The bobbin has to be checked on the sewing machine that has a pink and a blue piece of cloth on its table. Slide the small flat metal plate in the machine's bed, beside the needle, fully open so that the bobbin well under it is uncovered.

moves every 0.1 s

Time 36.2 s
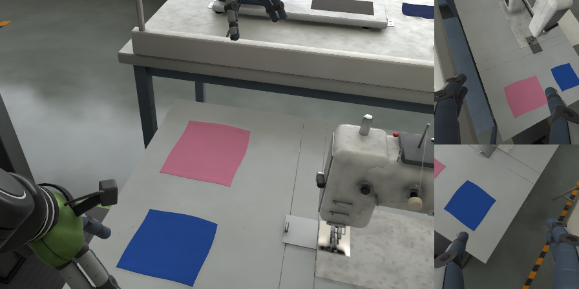C540 R468614327542590509539492408126t500425646i512574647m488574647e393547368 L522583452536586463434495425126t500575645i512426647m488426647e428548497

R499499501t500501500i500499500m500499500 L499499501
R504501505500502499500t500509500i500491500m500491500
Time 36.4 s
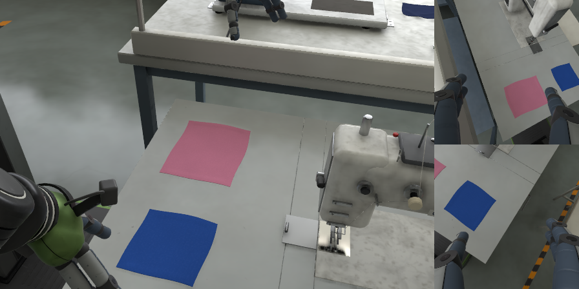C540 R468614327542590509539492408126t500426646i512573647m488573647e393547368 L522583452536586463434495425126t500575645i512426647m488426647e428548497

R511504511501505496500t500512500i500488500m500488500
R522508521502509493500t500511500i500489500m500489500
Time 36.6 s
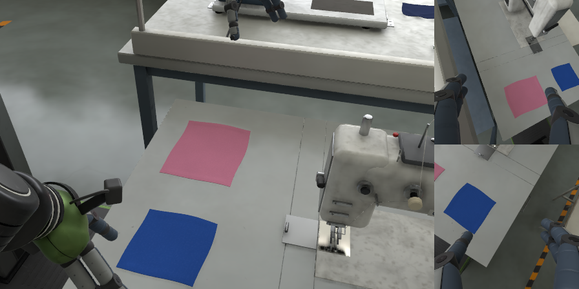C540 R470614329544590509536491407112t500435646i512564647m488564647e393547369 L522583452536586463434495425126t500575645i512426647m488426647e428548497

R533512530503514490500t500510499i500490499m500490499
R540515537504517487500t500511500i500489500m500489500
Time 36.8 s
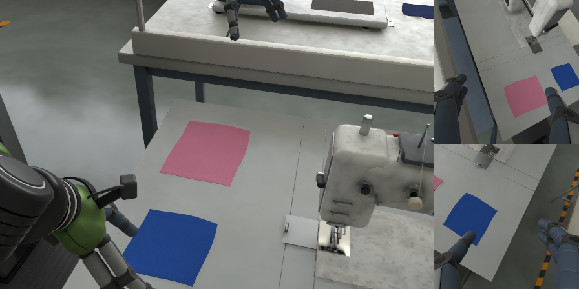C540 R474616332548588507531491405104t500439646i512560647m488560647e393548371 L522583452536586463434495425126t500575645i512426647m488426647e428548497

R544516540504519486500t500511500i500489500m500489500
R545517541505519485500t500512500i500488500m500488500
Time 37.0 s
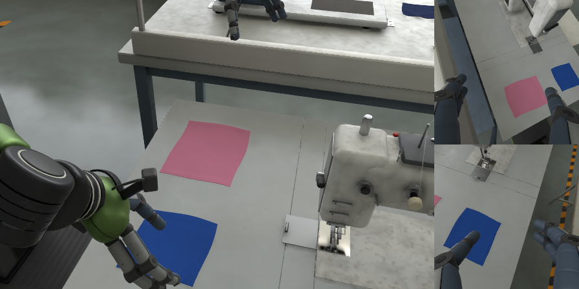C540 R482619339555584504520492402091t500446646i512553647m488553647e391549375 L522583452536586463434495425126t500575645i512426647m488426647e428548497

R546516541505519485500t500511500i500489500m500489500
R545517541505519485500t500511500i500489500m500489500
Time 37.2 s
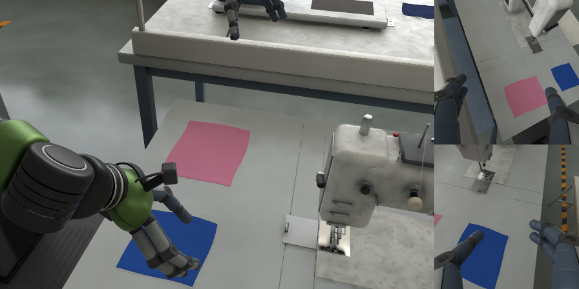C540 R492622347563578499506494400074t500454646i512545647m488545647e391550378 L522583452536586463434495425126t500575645i512426647m488426647e428548497

R546517541504519485500t500511500i500488500m500488500
R540516537504517487500t500512500i500488500m500488500
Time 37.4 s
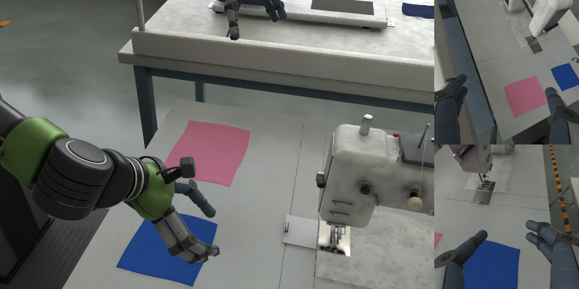C540 R500625354569573494495496400061t500460646i512538647m488538647e391550380 L522583452536586463434495425126t500575645i512426647m488426647e428548497

R533513531503514489500t500512500i500488500m500488500
R522508521502510493500t500512500i500488500m500488500
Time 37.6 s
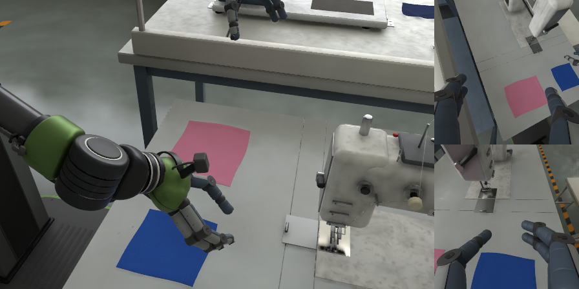C540 R505627359572569489487499401047t500468646i512531647m488531647e393550382 L522583452536586463434495425126t500575645i512426647m488426647e428548497

Rt500513500i500488500m500488500
Rt500513500i500487500m500487500
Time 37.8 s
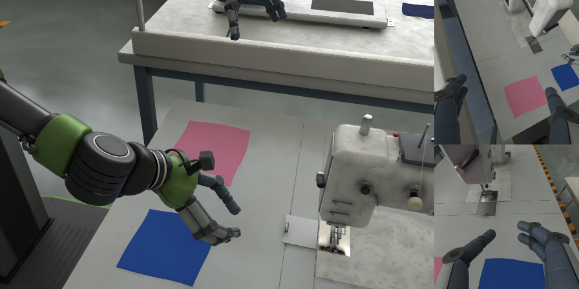C540 R507628360573568487483500401033t500475646i512524647m488524647e394550382 L522583452536586463434495425126t500575645i512426647m488426647e428548497

R500499501t500513500i500487500m500487500
R499499501500500499500t500504499i500496499m500496499
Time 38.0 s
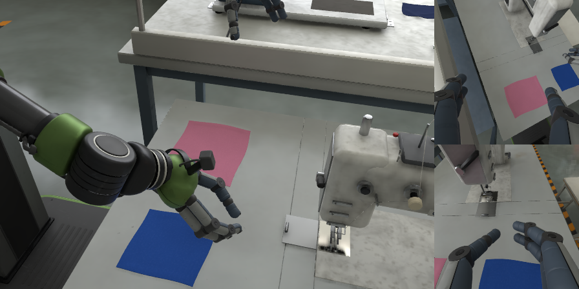C540 R507628360573567487483500401018t500483646i512517647m488517647e394550382 L522583452536586463434495425126t500575645i512426647m488426647e428548497

Rt500514494i500489496m500489496
Rt500503499i500497499m500497499
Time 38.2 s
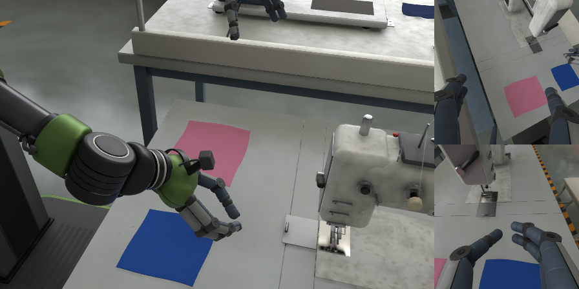C540 R507628360573567487483500401009t500488643i512513645m488513645e394550383 L522583452536586463434495425126t500575645i512426647m488426647e428548497

Rt500512496i500490497m500490497
Rt500495503i500503502m500503502
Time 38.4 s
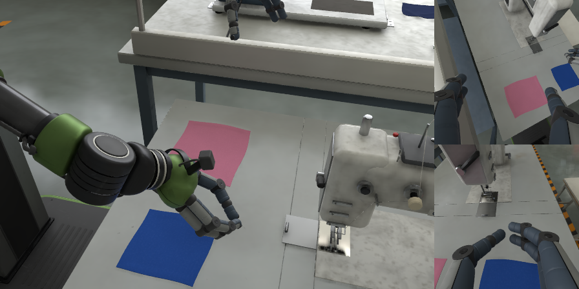C540 R507628361573567487483500401002t500491643i512510645m488510645e394550383 L522583452536586463434495425126t500575645i512426647m488426647e428548497

Rt500500501i500499500m500499500
Rt500508497i500493498m500493498 L499501500
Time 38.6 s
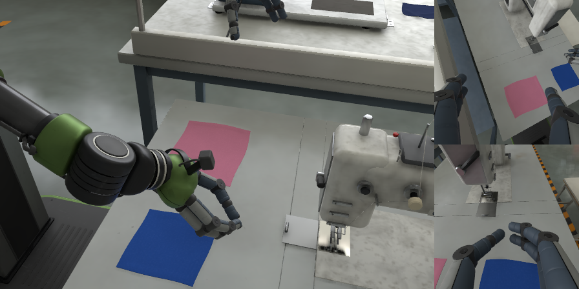C540 R507628361573567487483500401006t500489644i512511645m488511645e394550383 L522583452536586463434495425126t500575645i512426647m488426647e428548497

Rt500502500i500499500m500499500e499505500 L499504500e501504500
Rt500508497i500494498m500494498e497510501 L499508500e501508500
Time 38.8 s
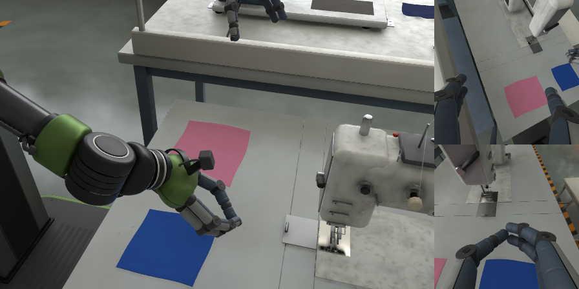C540 R507628361573567487483500401000t500494643i512508644m488508644e394550383 L522584452536586463434495425126t500575645i512426647m488426647e428548497

Rt500493503i500505502m500505502e495515502 L499512500e501513500
R499498500i500504502m500504502e494518503 L499514500e501516500
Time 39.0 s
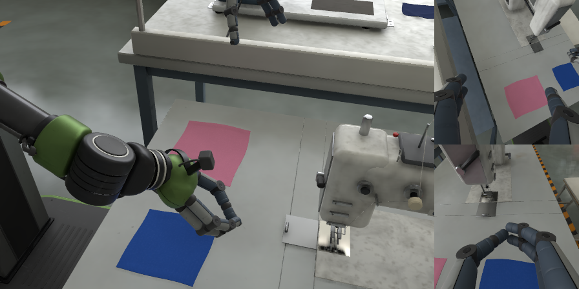C540 R507628361573567487483500401000t500493643i512508645m488508645e393552383 L522586452536586463434495425126t500575645i512426647m488426647e428550497

Re493521503 L499517501e501518500
Re492524504 L499520501e501521500
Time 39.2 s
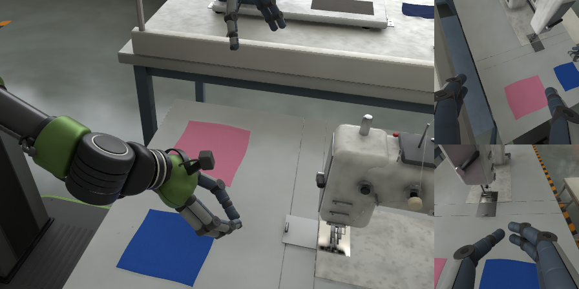C540 R507628360573567487483500401006t500488645i512511646m488511646e391556384 L522589452536586463434495425126t500575645i512426647m488426647e428553497

Re492527504 L499523501e501524500
Re493528504 L499525500e501526500
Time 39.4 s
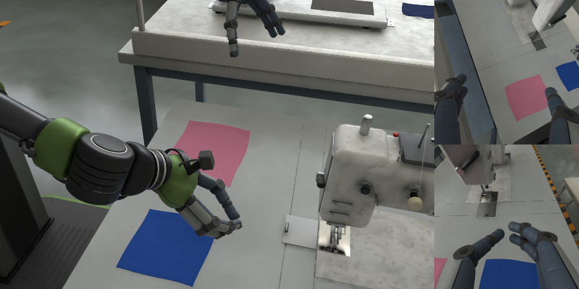C540 R507628360573567487483500401007t500488645i512511646m488511646e390560384 L522593452536586463434495425126t500575645i512426647m488426647e428557497

Re494529503 L499526500e501526500
Re494528503 L499527500e501526500
